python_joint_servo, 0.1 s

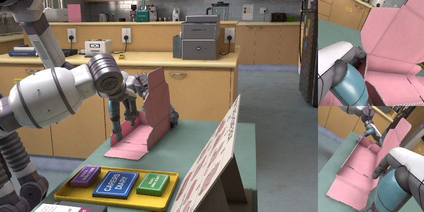R joints 24 35 -10 109 75 -82 -52, 557 -209 891, 4 14 -99, 24 96 14, 53, tips 21 8 153, 21 109 155, 8 54 93. L joints 17 30 -15 95 86 -49 2, 599 128 808, -16 -83 -54, -98 19 -2, 119, tips 21 19 148, 30 -136 147, 7 -136 153. Torso joints 539. Base. Camera 820 -1329 1269, -13 96 -26, 99 13 -2
right.servo_j([0.418, 0.608, -0.174, 1.906, 1.305, -1.435, -0.911])
right.gripper.move(0.053)
right.move_thumb(0.021, 0.008, 0.153)
right.move_index(0.021, 0.109, 0.155)
right.move_middle(0.008, 0.054, 0.093)
left.servo_j([0.303, 0.526, -0.261, 1.650, 1.501, -0.861, 0.037])
left.gripper.move(0.119)
left.move_thumb(0.021, 0.019, 0.148)
left.move_index(0.030, -0.136, 0.147)
left.move_middle(0.007, -0.136, 0.153)
torso.move(0.539)
base.move(0.000, 0.000, 0.000)

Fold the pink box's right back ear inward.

right.servo_j([0.452, 0.590, -0.201, 1.912, 1.285, -1.443, -0.875])
right.move_index(0.021, 0.108, 0.155)
left.servo_j([0.307, 0.528, -0.266, 1.646, 1.493, -0.865, 0.053])
left.gripper.move(0.118)
left.move_thumb(0.019, 0.007, 0.150)
left.move_index(0.030, -0.126, 0.150)
left.move_middle(0.005, -0.121, 0.155)
